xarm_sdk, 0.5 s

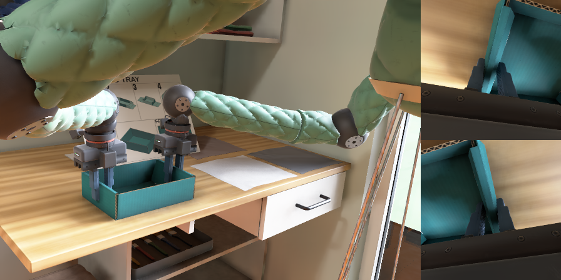R 662 64 836, 1 4 -100, -12 -99 -4, 21. L 687 272 837, 0 -4 -100, -12 -99 4, 22. Base. Camera -84 812 1221, 62 -74 -25, -75 -65 7
right.set_servo_cartesian([662.5, 64.2, 836.1, -177.6, -0.3, -6.8])
right.set_gripper_position(159)
left.set_servo_cartesian([687.0, 272.3, 837.4, 177.4, 0.0, -6.9])
left.set_gripper_position(169)
base.move(0.0, 0.0, 0.0)

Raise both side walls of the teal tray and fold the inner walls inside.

right.set_servo_cartesian([661.9, 59.3, 835.9, -179.4, -0.2, -6.8])
right.set_gripper_position(81)
left.set_servo_cartesian([687.7, 277.8, 836.6, 179.2, 0.2, -6.9])
left.set_gripper_position(91)
